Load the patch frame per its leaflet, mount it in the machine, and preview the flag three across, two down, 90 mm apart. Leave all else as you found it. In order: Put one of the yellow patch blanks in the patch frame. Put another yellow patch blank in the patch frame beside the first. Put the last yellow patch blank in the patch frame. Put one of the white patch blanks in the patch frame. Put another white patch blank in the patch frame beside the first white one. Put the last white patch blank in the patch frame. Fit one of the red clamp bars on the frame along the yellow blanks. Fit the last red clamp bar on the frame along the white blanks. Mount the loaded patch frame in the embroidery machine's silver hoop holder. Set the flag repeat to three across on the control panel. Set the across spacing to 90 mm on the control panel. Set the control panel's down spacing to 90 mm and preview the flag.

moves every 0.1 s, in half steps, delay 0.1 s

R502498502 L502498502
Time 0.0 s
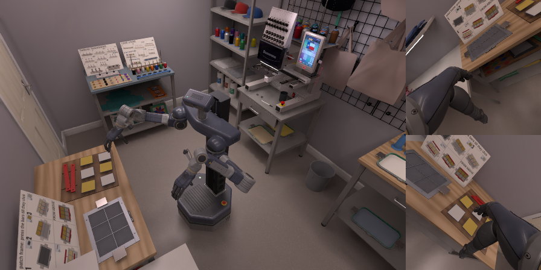C541 R369746507500600500420500440096t515488623i521606624m504606625r487607622l472604602e387742585 L474759435500600500580500560096t515512623i521394624m504394625r488393622l472396602e559752442

R502496502 L500496502
R500486502e500488500 L500486502e498488498
R500474502e500476500 L502474504e498474500
R502464504e500466500 L502464504e498466500
R502456504e500460496 L502456502e496460498
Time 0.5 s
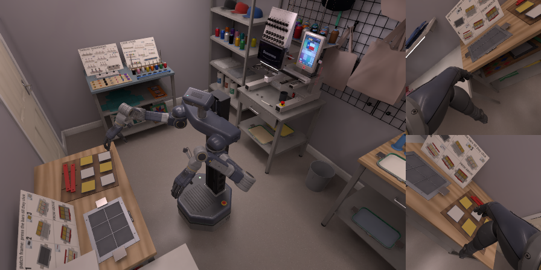C541 R369741507500600500420500440096t515488623i521606624m504606625r487607622l472604602e387737585 L474754435500600500580500560096t515512623i521394624m504394625r488393622l472396602e559747442

R502448502e500454496 L500448502e496452498
R502452502e500456498 L500450502e498452500
R500458504e500460500 L502458502e498458500
R500460504e500462500 L502460502e498462498
R500460502e500460498 L500458502e498460498
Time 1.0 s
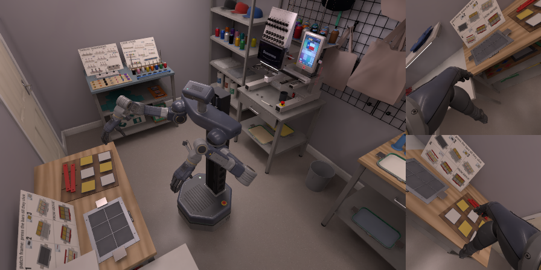C541 R369729507500600500420500440096t515488623i521606624m504606625r487607622l472604602e387727584 L474742435500600500580500560096t515512623i521394624m504394625r488393622l472396602e559737442

R502458502e500460498 L500458502e498458500
R502462502e500464498 L502462504e500462500
R502462502e500464498 L502462504e498464498
R500460502e500462500 L502460502e498462498
R500458504e500460500 L500458502e498458498
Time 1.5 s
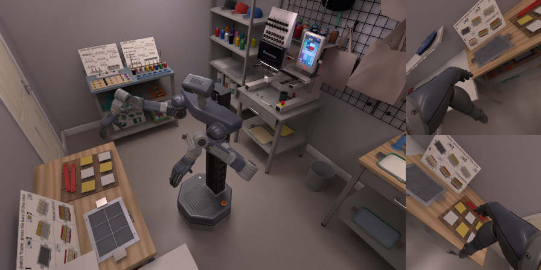C541 R369717507500600500420500440096t515488623i521606624m504606625r487607622l472604602e387714584 L474730435500600500580500560096t515512623i521394624m504394625r488393622l472396602e559724442

R502458504e500460500 L500458502e498458500
R502462502e500464500 L502462502e498462498
R500462502e500462498 L502460502e498462498
R502460502e500462500 L502460504e498460500
R502466504e498466500 L500466504e500464500
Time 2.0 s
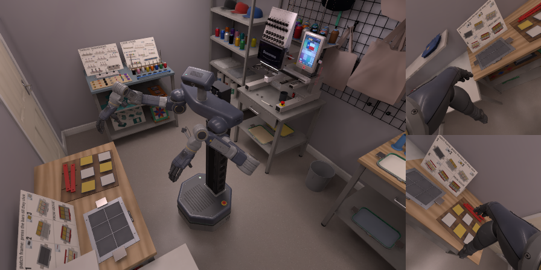C541 R369706507500600500420500440096t515488623i521606624m504606625r487607622l472604602e388703584 L474719435500600500580500560096t515512623i521394624m504394625r488393622l472396602e559713442

R502476504e498474502 L502476502e502474500
L502488502
hold
R500498502
hold
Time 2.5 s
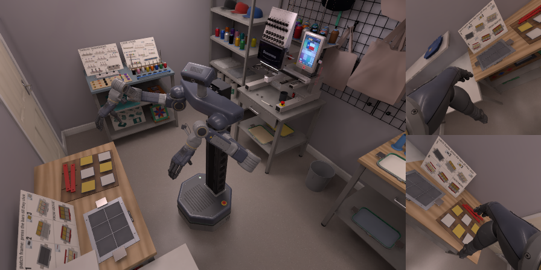C541 R369703507500600500420500440096t515488623i521606624m504606625r487607622l472604602e387700585 L474716435500600500580500560096t515512623i521394624m504394625r488393622l472396602e559709442

hold
hold
Re497512488
Re495526478
Re497526476
hold
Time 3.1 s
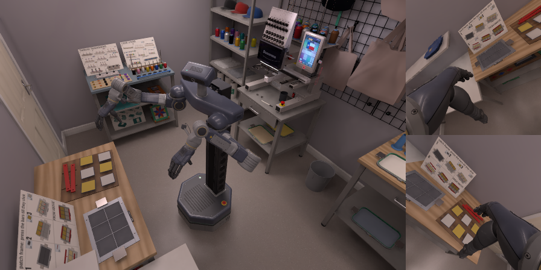C541 R369703507500600500420500440096t515488623i521606624m504606625r487607622l472604602e387703581 L474716435500600500580500560096t515512623i521394624m504394625r488393622l472396602e559709442

hold
hold
hold
hold
hold
B504501505
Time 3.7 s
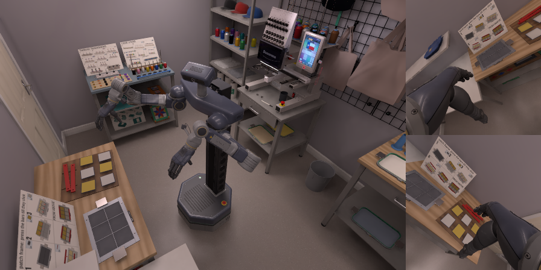C541 R369703507500600500420500440096t515488623i521606624m504606625r487607622l472604602e387704581 L474716435500600500580500560096t515512623i521394624m504394625r488393622l472396602e559709442

B513502517
B524504531
B533507542
B541509552
B547510560
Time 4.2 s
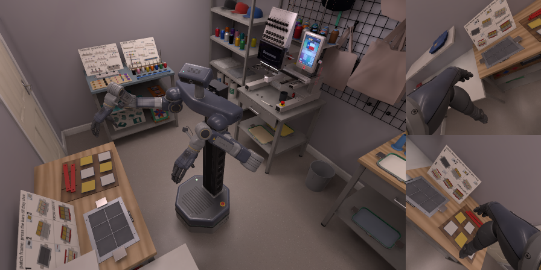C541 R368702489500600500426500433096t515488623i521606624m504606625r487607622l472604602e379704563 L479716427500600500575500567096t515512623i521394624m504394625r488393622l472396602e563709440

B550511564
B550511565
B549511564
B546510560
B540509552
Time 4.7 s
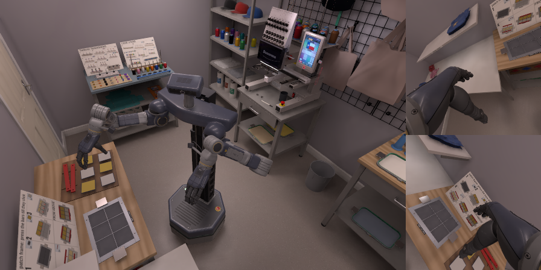C541 R372703434500600500444500417096t515488623i521606624m504606625r487607622l472604602e365704510 L495716400500600500556500583096t515512623i521394624m504394625r488393622l472396602e574709435

B532507542
B523505531
B514502518
hold
hold
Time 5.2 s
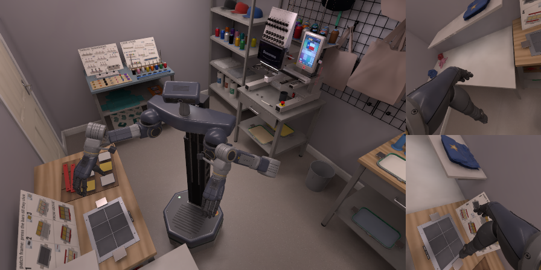C541 R383703402500600501457500410096t515488623i521606624m504606625r487607622l472604602e364703477 L509716387500600501543500590096t515512623i521394624m504394625r488393622l472396602e581709434

hold
hold
hold
hold
hold
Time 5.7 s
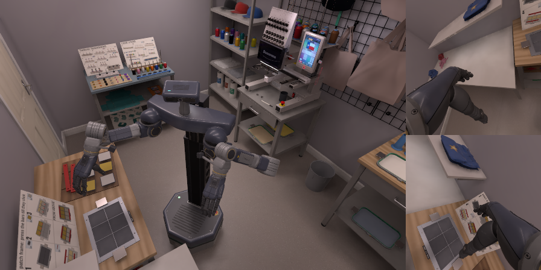C541 R382703403500600500457500410096t515488623i521606624m504606625r487607622l472604602e364704477 L509716388500600500543500590096t515512623i521394624m504394625r488393622l472396602e581709433

hold
hold
hold
hold
Ri498500500m500487500r500495501
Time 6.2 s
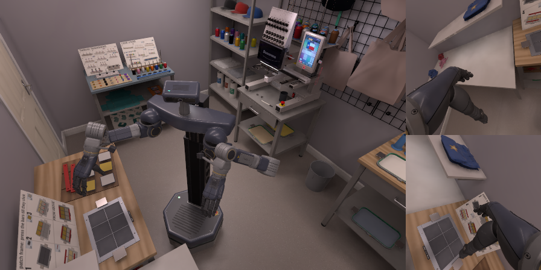C541 R382703403500600500457500410096t515488623i521606624m504606625r487607622l472604602e364704477 L509716388500600500543500590096t515512623i521394624m504394625r488393622l472396602e581709433

Ri496500500m500461491r500472499l501485506
Ri495500500m501444468r501440477l505454502
Rm502454454r502442452l507437477
Ri498500500m502478460r505467448l506454454
Rr502493468l504483460
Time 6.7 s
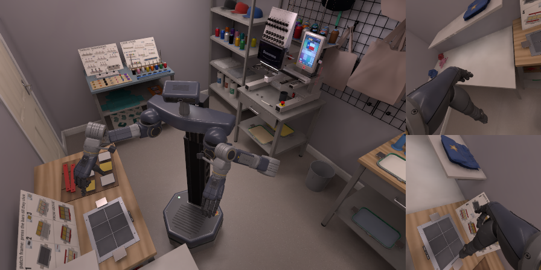C541 R382703403500600500457500410074t515488623i516604624m505549595r488547599l474556603e364704477 L509716388500600500543500590096t515512623i521394624m504394625r488393622l472396602e581709433

Rl501499481
Rr500500497l500501494
R496504508t500502501i500498501l501500496
R487516517500504500500t500513503i500487503m500500498r500500498e483502525
R475530529500510500500t500502501i500498501m499500500r500500499e470502547
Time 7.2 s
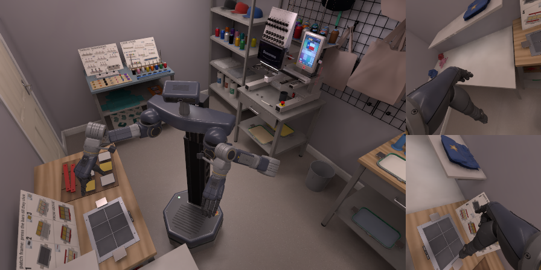C541 R381704404500600500456500410070t515489623i515604624m506544574r490540566l479539561e362704480 L509716388500600500543500590096t515512623i521394624m504394625r488393622l472396602e581709433

R464544542498512500500t500501500i500502499m500500501e463508560
R456556552500514500500m500500501r500500501e461518572
R449564558500516500500e462524580
R449566560500516500500e469536575
R449568560500518500500e475546571
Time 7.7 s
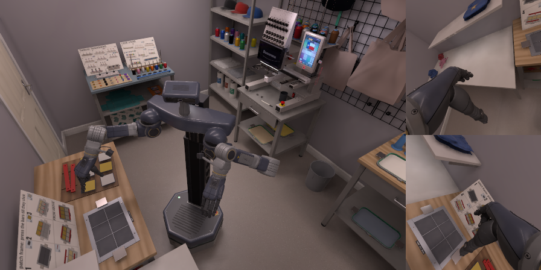C541 R371716415499600500446499416064t515492624i515598626m506544574r490540566l479539560e354707496 L509716388500600500543500590096t515512623i521394624m504394625r488393622l472396602e581709433

R449568558500518500500e481550569
R447566558500518500500t500499500e487552569 Le498500498
R447566560500518500500e493552570
R449566560500516500500e499552570
R449566560500516502500e505552568
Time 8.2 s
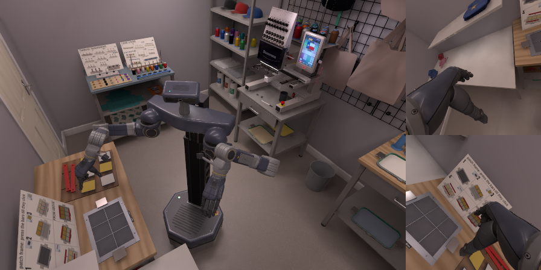C541 R356738432499600499431499427065t515491624i515598626m506544574r490540566l479539560e349724520 L508716388500600500544500590096t515512623i521394624m504394625r488393622l472396602e581709433

R449568560500518502500e511552567
R449568558500518500500e515548567
R449566558500518500500e519544565
R449566558500518500500e525550561
R449566558500518502500e534562554
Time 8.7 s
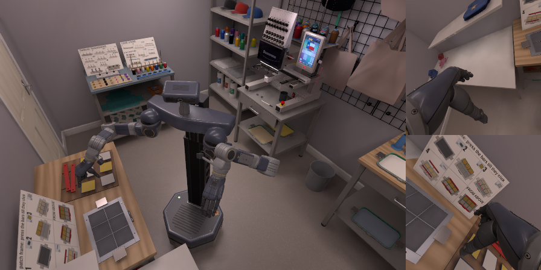C541 R342755447499600499421498439065t515491624i515598626m506544574r490540566l479539560e353735535 L508716388500600500543500590096t515512623i521394624m504394625r488393622l472396602e581709433

R449568560500518502500
R451568560500516500500
R449566558500516500500
R449566558500518502500e538534542
R453562556500518502500e534528534
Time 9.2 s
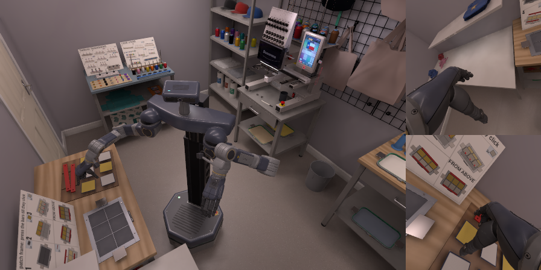C541 R327776464498600499411498454064t515492624i515598626m506544574r490540566l479539560e366752552 L508716388500600500543500590096t515512623i521394624m504394625r488393622l472396602e581709433

R460554548500514502500e531526525
R470544535500510500500e523520517
R481532523500508500500
R489522514
R498514506
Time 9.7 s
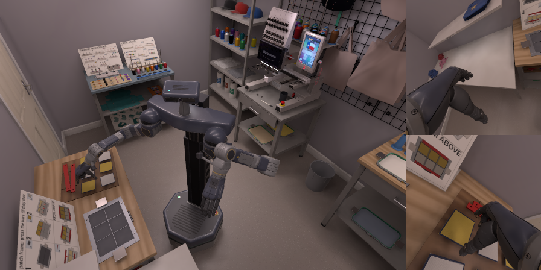C541 R318788474498600499407498464064t515492624i515598626m506544574r490540566l479539560e371757556 L508716388500600500543500590096t515512623i521394624m504394625r488393622l472396602e581709433

R500508504
hold
hold
R502500500
hold
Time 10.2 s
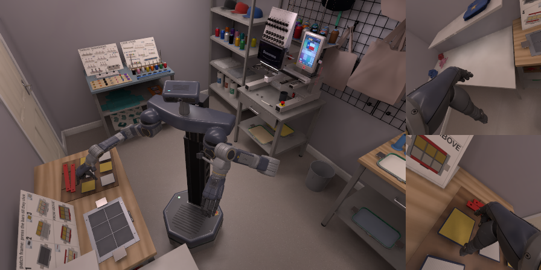C541 R317791475498600499407498464064t515491624i515598626m506544574r490540566l479539560e372758556 L508716388500600500543500590096t515512623i521394624m504394625r488393622l472396602e581709433

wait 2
R500498502
hold
R500496504
hold
R502498502
hold
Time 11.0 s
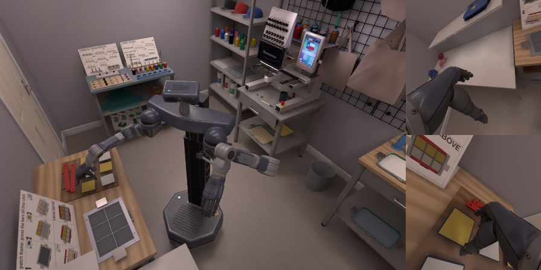C541 R317790475498600499407498464065t515492624i515598626m506544574r490540566l479539560e372758557 L508716388500600500543500590096t515512623i521394624m504394625r488393622l472396602e581709433

hold
R504514500498500500500
R504526500
R504526500
R502518502
R502508502
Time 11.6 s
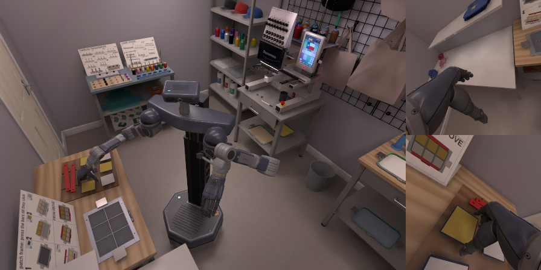C541 R318795475498600499407497464065t515491624i515598626m506544574r490540566l479539560e375761556 L508716388500600500543500590096t515512623i521394624m504394625r488393622l472396602e581709433

hold
hold
hold
Rt500505500i500500499
Ri500499499
Rt500505500
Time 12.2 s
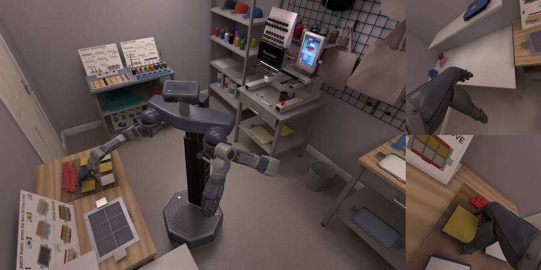C541 R318796475498600499407497464061t515494625i516596626m506544574r490540566l479539560e375761556 L508716388500600500543500590096t515512623i521394624m504394625r488393622l472396602e581709433

Rt500501501i500505499
Rt500506502i500501500m500500498r500501498l500500499
Rt500509502i500496501m500500497r500500497l500500497
R500498502m500500497l501500497
R500490502m500500497r500500497
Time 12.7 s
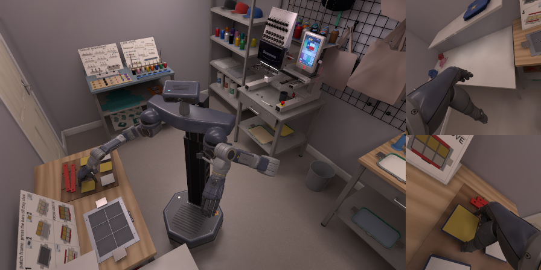C541 R318796475498600499407497464057t515498626i516597626m506544572r490540564l479539558e375761556 L508716388500600500543500590096t515512623i521394624m504394625r488393622l472396602e581709433

R502480500m500500497r500500497l501501497
R508466490m500500497r500500497e480482495
R517456475500498502500m500500497r500500497l500500498e473476485
R532466449502496504500m500500497r500500497l500500498e468486464
R548486424502496504500e465496444
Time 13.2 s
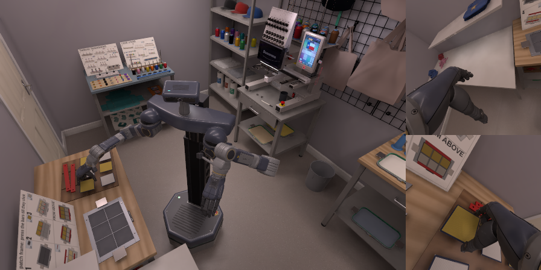C541 R320788471497600499407496463057t515499626i516597626m506544567r491540560l479539554e371758555 L508716388500600500544500590096t515512623i521394624m504394625r488393622l472396602e581709433

R554498412502494502500m500500497r499501498l500501498e465498430
R556500413504494502500e467496424
R556500414502494504500e472496419
R556500413502494504500m500501498r500501499l500501499e476496415
R556500413502494504500e480494409
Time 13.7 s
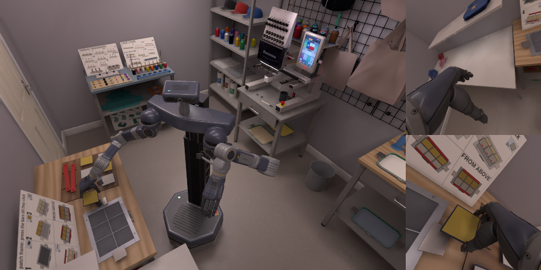C541 R335788446493600501409494458057t515499626i516597626m506544564r490541557l479541552e362757536 L508716388500600500544500590096t515512623i521394624m504394625r488393622l472396602e581709433

R556500413502494504500e486492407
R556500414502494504500r500501499e494490406
R554498414502492504500e500488406
R554500414502492502500e508486404
R554500412500494502500e514484405
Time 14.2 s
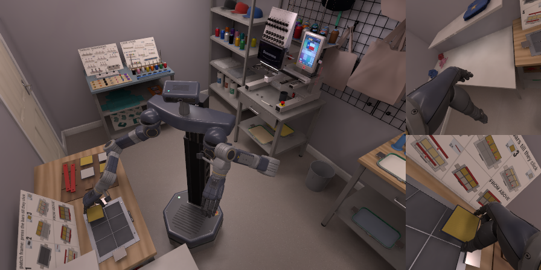C541 R350788421490599503412492452057t515499626i516597626m506545563r490542556l478541551e359754510 L508716388500600500543500590096t515512623i521394624m504394625r488393622l472396602e581709433

R556498413500494504500
R556500414502494504500
R554500414502494504500
R554500416502494504500e542476414
R545500428500494504500e539476428
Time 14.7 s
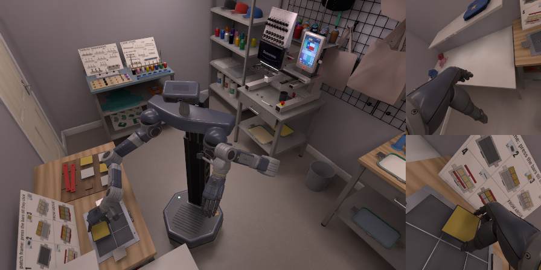C541 R367788394486599505416491447057t515499626i516597626m506545563r490542556l478541551e368748479 L509716388500600500543500590096t515512623i521394624m504394625r488393622l472396602e581709433

R537504444500494502500
R524510461
R515514479
R506512492
R500508500
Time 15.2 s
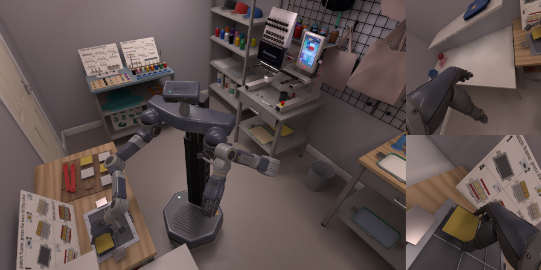C541 R373791384485599505417490445057t515499626i516597626m506545563r490542556l478541551e375746471 L509716388500600500543500590096t515512623i521394624m504394625r488393622l472396602e581709433

R500504502
hold
R500500502500500502500
hold
hold
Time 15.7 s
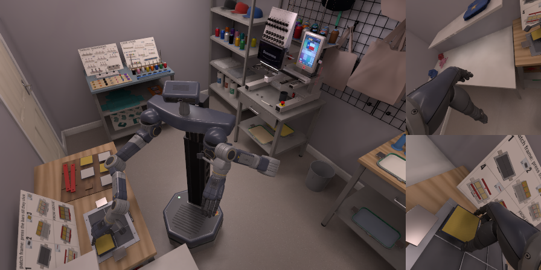C541 R373792383484599505417489445057t515499626i516597626m506545563r490542556l478541551e376747470 L509716388500600500543500590096t515512623i521394624m504394625r488393622l472396602e581709433

R498498504
hold
R500502504498498500500
R502508506496496500500
R502510506
R500510504498498500500
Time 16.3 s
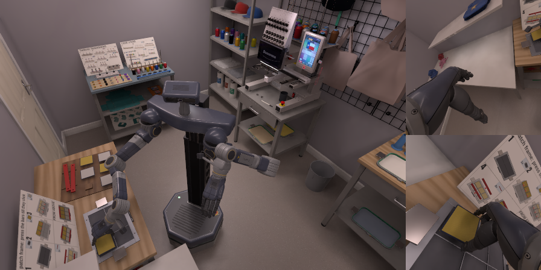C541 R373793384484599503418488444057t515499626i516597626m506545563r490542556l478541551e375748472 L509716388500600500543500590096t515512623i521394624m504394625r488393622l472396602e581709433

R500510502
R500506502
R502502502
R504500502
R504500502500500498500
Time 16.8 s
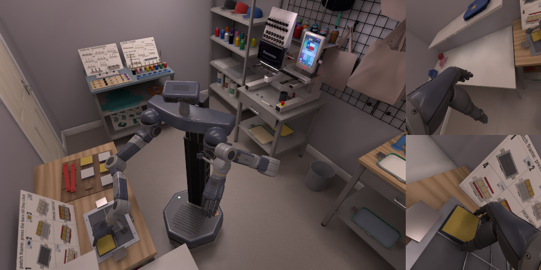C541 R374795384484599503419488443057t515499626i516597626m506545563r490542556l478541551e375749472 L509716388500600500543500590096t515512623i521394624m504394625r488393622l472396602e581709433

R502500502500502496500
R500500502502502494500
R498502502504502492500
hold
hold
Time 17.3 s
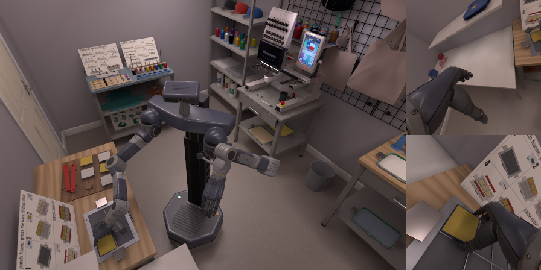C541 R374796384488599505417493444057t515499626i515597626m506545563r490542556l478541551e376749471 L509716388500600500543500590096t515512623i521394624m504394625r488393622l472396602e581709433

hold
Rt500503500i500497500
Rt500499500i500501500
hold
Re514522501
R500498502e528542501
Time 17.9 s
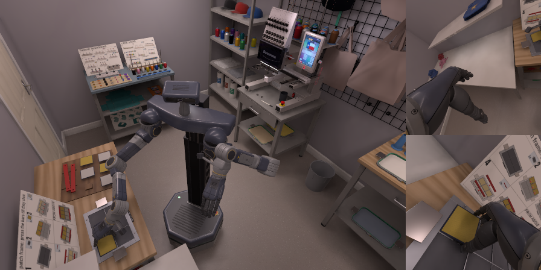C541 R374796383489599505417493444060t515497625i515597626m506545563r490542556l478541551e377751472 L509716388500600500543500590096t515512623i521394624m504394625r488393622l472396602e581709433

Re534544502
Rt500499500m500500501r500500501l500500501e534538502
Rt500497499i500502499m500499505r500500503e534536500
Rt500496499i500504499m500499506r500499504l500498505e536534500
Rt500496499m500500506r500498507l500499503e538530498
